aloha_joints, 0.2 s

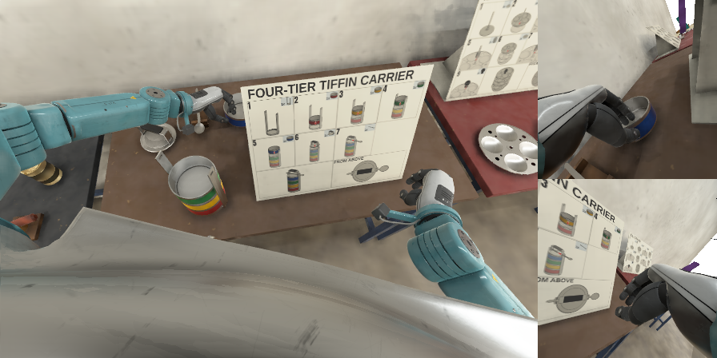R joints -6 40 -34 135 -29 -77 83, 386 -240 132, 41 3 -91, 82 -45 35, 13, tips 15 33 124, 21 61 125, 5 60 125. L joints 51 48 -79 70 -26 11 104, 559 251 49, 21 -36 -91, -85 38 -35, 18, tips 15 -30 124, 21 -63 126, 4 -63 125. Torso joints 384. Base. Camera 104 14 619, 43 10 -90, 23 -97 0
[0.885, 0.846, -1.387, 1.225, -0.453, 0.187, 1.823, 0.18, 0.015, -0.030, 0.124, 0.021, -0.063, 0.126, 0.004, -0.063, 0.125, -0.097, 0.690, -0.597, 2.364, -0.499, -1.344, 1.440, 0.13, 0.015, 0.033, 0.124, 0.021, 0.061, 0.125, 0.005, 0.060, 0.125, 0.384, 0.000, 0.000, 0.000]

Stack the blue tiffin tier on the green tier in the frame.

[0.842, 0.814, -1.338, 1.176, -0.451, 0.209, 1.779, 0.19, 0.015, -0.030, 0.124, 0.021, -0.063, 0.126, 0.005, -0.063, 0.125, -0.097, 0.691, -0.597, 2.364, -0.499, -1.343, 1.441, 0.13, 0.015, 0.033, 0.124, 0.021, 0.061, 0.125, 0.005, 0.060, 0.125, 0.384, 0.000, 0.000, 0.000]
